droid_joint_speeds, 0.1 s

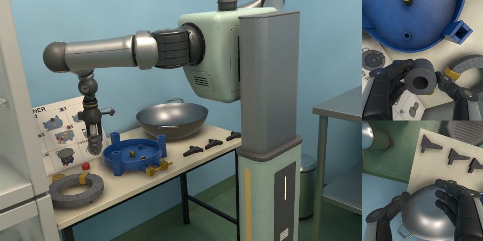R joints 123 59 -133 112 -71 10 29, 474 -362 238, 0 0 -100, -34 94 0, 48, tips 0 -33 145, 23 32 146, 0 32 146, -23 32 146. L joints 89 44 -106 91 -74 -2 107, 552 286 136, 2 2 -100, -87 49 0, 46, tips 0 29 144, 23 -24 145, 0 -34 147, -23 -25 145. Torso joints 745. Base. Camera -767 910 684, 73 -61 -32, -66 -75 -7

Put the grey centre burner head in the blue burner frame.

[0.11, 0.01, 0.03, 0.02, -0.10, 0.08, 0.00, 0.62, 0.000, 0.000, 0.000, 0.000, 0.000, 0.000, 0.000, 0.000, 0.000, 0.000, 0.000, 0.000, -0.03, -0.35, -0.03, 0.32, 0.10, -0.15, 0.12, 0.75, 0.000, 0.000, 0.000, 0.000, 0.000, 0.000, 0.000, 0.000, 0.000, 0.000, 0.000, 0.000, -0.049, 0.000, 0.000, 0.00]
